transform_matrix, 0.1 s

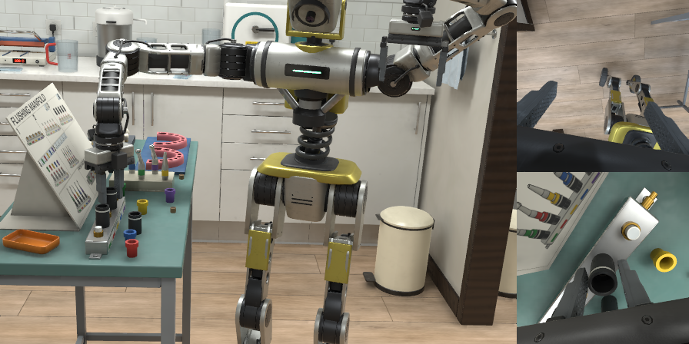R 457 -388 64, 0 0 -100, -92 38 0, 38. L 337 272 389, 0 0 -100, 0 -100 0, 110. Base. Camera 1832 334 626, -92 -24 -30, -27 96 5
right matrix: -0.384 -0.923 0.002 0.457 -0.923 0.384 0.003 -0.388 -0.003 -0.001 -1.000 0.064; gripper: 0.038
left matrix: 1.000 0.001 0.000 0.337 0.001 -1.000 0.000 0.272 0.000 0.000 -1.000 0.389; gripper: 0.110
base: 0.000 0.000 0.000

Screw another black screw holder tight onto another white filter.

right matrix: 0.121 -0.993 0.000 0.457 -0.993 -0.121 0.003 -0.388 -0.003 -0.001 -1.000 0.064
left matrix: 1.000 0.001 0.001 0.338 0.001 -1.000 0.000 0.272 0.001 0.000 -1.000 0.389
